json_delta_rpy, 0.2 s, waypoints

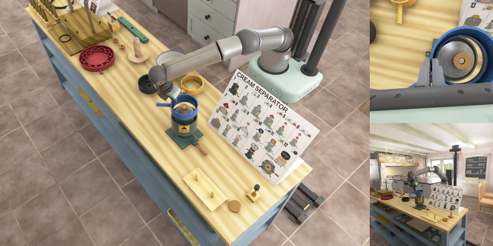R 629 -85 1031, -37 -10 -93, -24 97 0, 3. Base. Camera 1159 660 2049, -38 -47 -80, -78 62 0

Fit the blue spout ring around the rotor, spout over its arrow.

{"arm": {"position": {"x": -0.6, "y": -0.6, "z": -4.0}, "rotation": {"roll": -0.7, "pitch": -0.1, "yaw": 0.0}, "grip": 0.00}, "base": {"forward": 0.1, "left": -0.2, "turn_left": 0.0}}
